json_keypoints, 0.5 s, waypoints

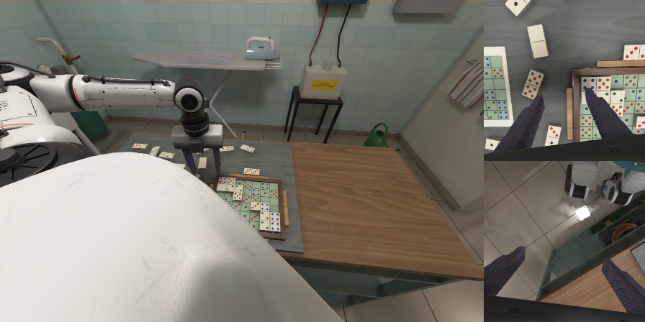R 322 -188 271, 0 0 -100, 0 100 0, 128. L 287 422 90, 0 0 -100, 76 -65 0, 68. Base. Head 49 46. Camera 123 60 530, 46 52 -72, 75 -66 0
{"right": {"points": [321.9, -188.4, 390.7, 322.0, -262.3, 270.7, 322.1, -114.3, 270.7]}, "left": {"points": [286.5, 422.2, 209.8, 320.3, 393.6, 89.8, 253.0, 450.9, 89.8]}, "base": [0.0, 0.0, 0.000], "head": [0.850, 0.804]}

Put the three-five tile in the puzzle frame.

{"right": {"points": [321.6, -188.2, 390.7, 321.8, -262.3, 270.8, 321.8, -114.3, 270.7]}, "left": {"points": [285.7, 422.9, 209.7, 319.7, 394.2, 89.9, 252.4, 451.5, 89.6]}, "base": [0.0, 0.0, 0.268], "head": [0.847, 0.803]}
